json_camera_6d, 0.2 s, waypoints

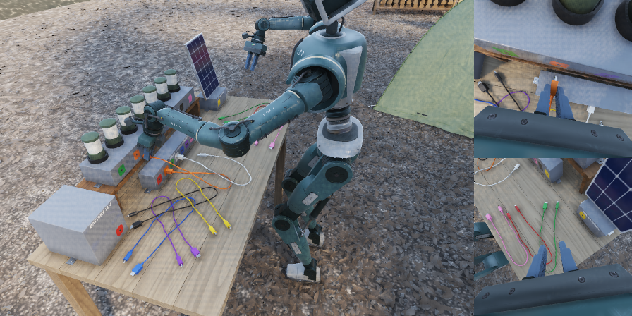R 65 -462 1566, -28 92 26, -74 -38 56, 26. L -331 -11 1145, -31 68 66, 31 -58 75, 12. Base. Camera 813, -5 -79 -61
{"right": {"position": [0.065, -0.462, 1.566], "rotation": [-0.614, 0.036, -0.788, -0.737, -0.383, 0.557], "gripper": 0.026}, "left": {"position": [-0.331, -0.011, 1.145], "rotation": [-0.899, -0.436, 0.033, 0.311, -0.584, 0.750], "gripper": 0.012}, "base": [0.000, 0.000, 0.000]}

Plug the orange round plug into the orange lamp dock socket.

{"right": {"position": [0.065, -0.462, 1.566], "rotation": [-0.614, 0.036, -0.788, -0.737, -0.383, 0.557], "gripper": 0.026}, "left": {"position": [-0.337, -0.013, 1.148], "rotation": [-0.899, -0.436, 0.033, 0.311, -0.584, 0.750], "gripper": 0.000}, "base": [0.000, 0.000, 0.000]}
